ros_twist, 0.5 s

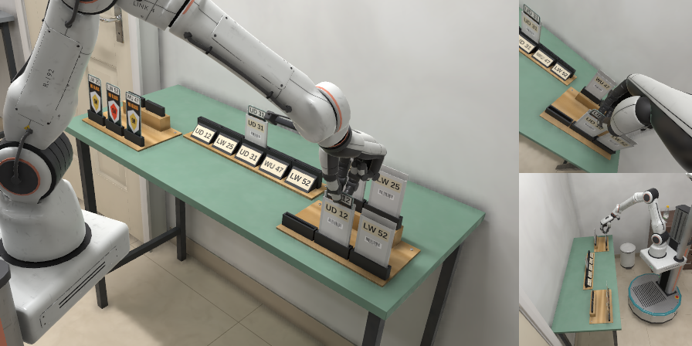R 407 -489 161, 11 -3 -99, 96 -25 11, 0, tips 21 56 176, 32 77 177, 8 75 178, -14 59 81, -30 54 76. Base. Camera -580 -690 770, 81 32 -50, 39 -92 5

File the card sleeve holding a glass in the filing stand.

twist: {linear: {x: 0.000, y: 0.000, z: 0.000}, angular: {x: 0.00, y: 0.00, z: 0.00}}
gripper: {position: 0.017}
thumb: {thumb_x: -0.001, thumb_y: -0.017, thumb_z: 0.000}
index: {index_x: 0.003, index_y: 0.018, index_z: 0.003}
middle: {middle_x: 0.000, middle_y: 0.020, middle_z: 0.000}
ring: {ring_x: 0.001, ring_y: -0.004, ring_z: 0.019}
little: {little_x: 0.000, little_y: 0.001, little_z: 0.006}
cmd_vel: {linear: {x: 0.000, y: 0.000}, angular: {z: 0.000}}
